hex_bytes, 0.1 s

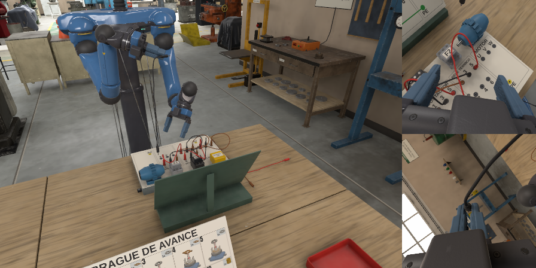R -162 251 1043, 94 35 1, -33 88 33, 11. L -143 628 1067, -35 78 -51, -82 0 57, 94. Base. Camera 846, -1 51 86, 100 2 0

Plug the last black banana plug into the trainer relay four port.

800800800800800800FFF8008008008008008000128077FE800
